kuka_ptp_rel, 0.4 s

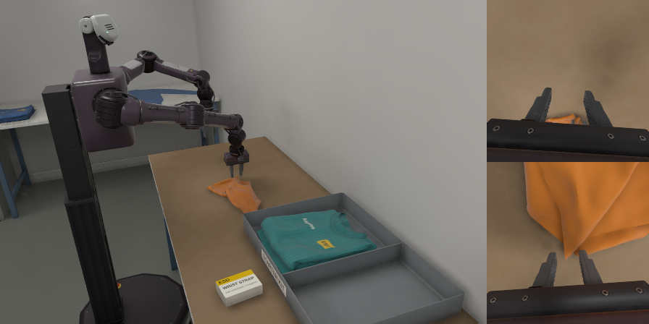R joints 76 -11 -111 31 -58 16 48, 577 68 835, 0 22 -98, -100 0 0, 34. L joints 107 53 -123 90 -64 18 37, 519 301 973, 0 -17 -99, 100 0 0, 49. Torso joints 796. Base. Camera 107 -1569 1645, 27 87 -40, 95 -32 -5

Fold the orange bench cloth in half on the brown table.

R: PTP_REL {A1 -2.11, A2 -2.98, A3 -2.51, A4 -5.94, A5 1.24, A6 2.53, A7 -1.30}
L: PTP_REL {A1 0.00, A2 -0.05, A3 0.02, A4 0.02, A5 -0.01, A6 -0.02, A7 0.06}
